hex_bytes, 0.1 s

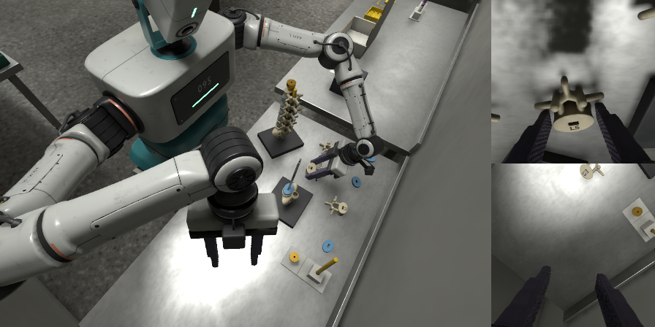R -8 508 96, 1 97 -25, 100 1 6, 61. L 276 852 486, -43 88 19, -41 0 -91, 60. Base. Camera 873, 2 86 51, 100 -2 0

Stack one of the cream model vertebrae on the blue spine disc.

800800800800800800854801800805800800800A30800800800
